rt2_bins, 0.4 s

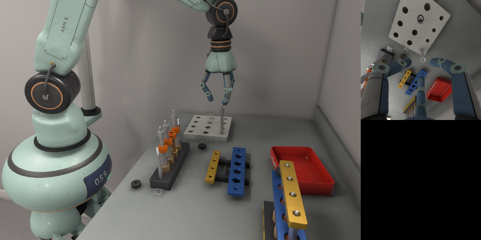R 433 182 157, -1 2 -100, 100 -2 -1, 46, tips 0 -31 146, 27 16 146, -26 15 146. Base. Camera 511 -525 406, -27 87 -41, 96 26 -7

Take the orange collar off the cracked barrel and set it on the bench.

0 93 80 161 127 128 128 173 128 128 128 128 128 128 128 128 128 128 128 128
